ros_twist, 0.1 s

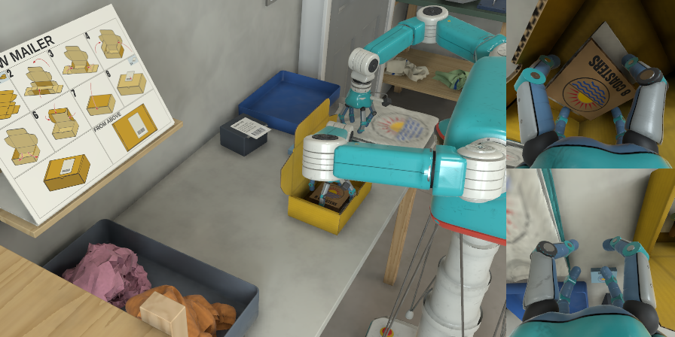R 425 -216 932, -1 0 -100, 78 62 -1, 50, tips 0 -32 123, 32 0 123, 0 32 123, -32 0 123. L 408 32 834, 2 -6 -100, 10 99 -5, 109, tips 0 62 123, 61 0 123, 0 -61 123, -61 0 124. Base. Camera 49 1289 1868, 35 -73 -59, -90 -44 1

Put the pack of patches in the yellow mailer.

right_twist: {linear: {x: 0.000, y: 0.000, z: 0.000}, angular: {x: 0.00, y: 0.00, z: 0.00}}
right_gripper: {position: 0.050}
right_thumb: {thumb_x: 0.000, thumb_y: 0.000, thumb_z: 0.000}
right_index: {index_x: 0.000, index_y: 0.000, index_z: 0.000}
right_middle: {middle_x: 0.000, middle_y: 0.000, middle_z: 0.000}
right_ring: {ring_x: 0.000, ring_y: 0.000, ring_z: 0.000}
left_twist: {linear: {x: 0.004, y: 0.000, z: 0.023}, angular: {x: 0.00, y: 0.00, z: 0.00}}
left_gripper: {position: 0.110}
left_thumb: {thumb_x: 0.000, thumb_y: 0.000, thumb_z: 0.000}
left_index: {index_x: 0.000, index_y: 0.000, index_z: 0.000}
left_middle: {middle_x: 0.000, middle_y: 0.000, middle_z: 0.000}
left_ring: {ring_x: 0.000, ring_y: 0.000, ring_z: 0.000}
cmd_vel: {linear: {x: 0.000, y: 0.000}, angular: {z: 0.00}}
